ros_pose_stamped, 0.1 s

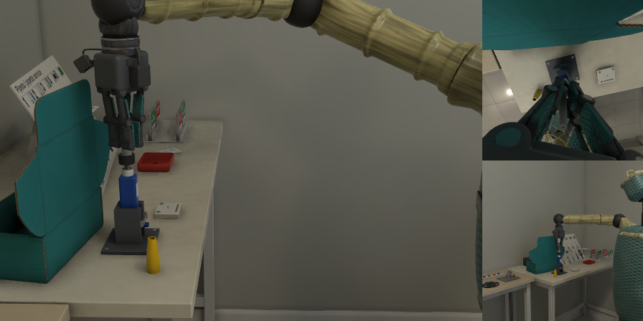R 792 -28 203, 0 0 -100, -37 -93 0, 9. Camera 436 925 485, 15 -94 -31, -99 -16 1
pose: {position: {x: 0.7917, y: -0.0282, z: 0.2027}, orientation: {x: 0.982, y: -0.190, z: 0.001, w: 0.001}}
gripper: {position: 0.0093}

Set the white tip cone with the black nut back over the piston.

pose: {position: {x: 0.7916, y: -0.0283, z: 0.1991}, orientation: {x: 0.991, y: -0.133, z: 0.001, w: 0.001}}
gripper: {position: 0.0000}
